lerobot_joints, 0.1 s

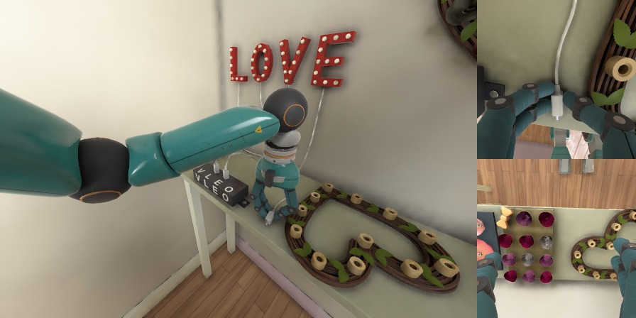R joints 79 64 -58 116 94 -96 -21, 396 -191 242, 0 0 -100, 0 100 0, 126, tips 0 -75 146, 12 74 147, -12 74 147. L joints 38 25 -28 95 -142 108 -46, 439 166 17, 0 -1 -100, 7 -100 1, 10, tips 0 15 145, 12 -10 147, -12 -12 147. Torso joints 486. Base. Head 39 29. Camera 179 57 310, 68 55 -48, 63 -78 0
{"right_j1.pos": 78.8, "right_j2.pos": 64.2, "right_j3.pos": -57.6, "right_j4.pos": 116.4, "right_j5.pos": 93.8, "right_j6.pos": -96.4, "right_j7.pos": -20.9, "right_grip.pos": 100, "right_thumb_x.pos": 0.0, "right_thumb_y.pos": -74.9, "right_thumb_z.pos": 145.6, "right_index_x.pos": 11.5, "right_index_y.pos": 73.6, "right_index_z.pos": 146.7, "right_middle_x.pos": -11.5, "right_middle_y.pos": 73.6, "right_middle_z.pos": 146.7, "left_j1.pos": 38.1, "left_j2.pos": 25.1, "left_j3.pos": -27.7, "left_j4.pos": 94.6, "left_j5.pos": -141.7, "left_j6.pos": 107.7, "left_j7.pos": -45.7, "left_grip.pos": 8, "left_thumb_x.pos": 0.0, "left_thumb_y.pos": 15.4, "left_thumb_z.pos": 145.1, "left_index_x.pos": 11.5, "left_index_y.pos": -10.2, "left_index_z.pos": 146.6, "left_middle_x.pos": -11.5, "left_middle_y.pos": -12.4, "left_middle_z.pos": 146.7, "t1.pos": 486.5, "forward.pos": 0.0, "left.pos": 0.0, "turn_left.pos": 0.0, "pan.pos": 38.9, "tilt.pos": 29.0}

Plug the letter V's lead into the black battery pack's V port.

{"right_j1.pos": 78.9, "right_j2.pos": 64.2, "right_j3.pos": -57.6, "right_j4.pos": 116.4, "right_j5.pos": 93.8, "right_j6.pos": -96.5, "right_j7.pos": -20.9, "right_grip.pos": 100, "right_thumb_x.pos": 0.0, "right_thumb_y.pos": -74.9, "right_thumb_z.pos": 145.6, "right_index_x.pos": 11.5, "right_index_y.pos": 73.6, "right_index_z.pos": 146.8, "right_middle_x.pos": -11.5, "right_middle_y.pos": 73.6, "right_middle_z.pos": 146.8, "left_j1.pos": 38.0, "left_j2.pos": 25.1, "left_j3.pos": -27.7, "left_j4.pos": 94.6, "left_j5.pos": -141.7, "left_j6.pos": 107.6, "left_j7.pos": -45.7, "left_grip.pos": 0, "left_thumb_x.pos": 0.0, "left_thumb_y.pos": -10.6, "left_thumb_z.pos": 132.1, "left_index_x.pos": 11.5, "left_index_y.pos": 6.8, "left_index_z.pos": 137.6, "left_middle_x.pos": -11.5, "left_middle_y.pos": 7.6, "left_middle_z.pos": 137.7, "t1.pos": 486.4, "forward.pos": 0.1, "left.pos": 0.1, "turn_left.pos": 0.0, "pan.pos": 38.9, "tilt.pos": 29.0}
